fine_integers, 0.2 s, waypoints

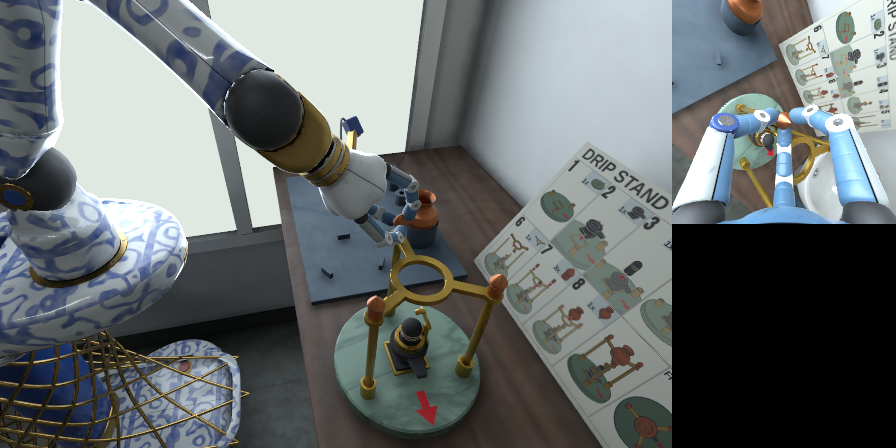R 595 -199 237, 66 9 -75, 48 -81 33, 14, tips 0 -15 144, 13 8 144, -12 7 143. Base. Camera 430 -582 574, 15 75 -64, 98 -20 -1
59549,-19881,23697,26686,9024,10568,1375,0,-1529,14399,1303,794,14396,-1192,746,14348,0,0,0

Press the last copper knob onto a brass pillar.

59468,-19804,22478,26711,9047,10517,0,0,-157,13681,-626,-213,13184,699,-385,13107,-16,1,1
